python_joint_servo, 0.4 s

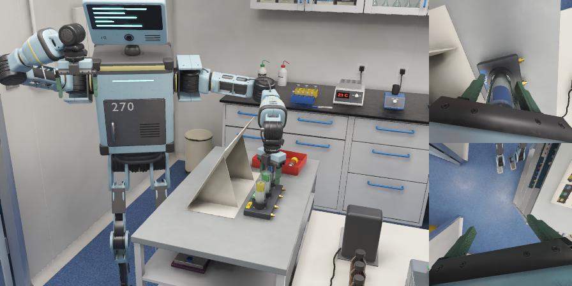R joints 122 38 -73 101 -66 115 -110, 389 -187 431, 0 0 -100, 0 100 0, 110. L joints 85 76 -90 88 -93 75 138, 414 533 68, -1 0 -100, 81 58 -1, 65. Torso joints 505. Base. Camera 1978 62 840, -92 14 -36, 15 99 1
right.servo_j([2.129, 0.667, -1.272, 1.756, -1.145, 2.010, -1.911])
right.gripper.move(0.110)
left.servo_j([1.487, 1.331, -1.573, 1.542, -1.625, 1.311, 2.407])
left.gripper.move(0.065)
torso.move(0.505)
base.move(0.000, 0.000, 0.000)

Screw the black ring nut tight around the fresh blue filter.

left.servo_j([1.487, 1.331, -1.571, 1.542, -1.625, 1.311, 2.373])
left.gripper.move(0.046)
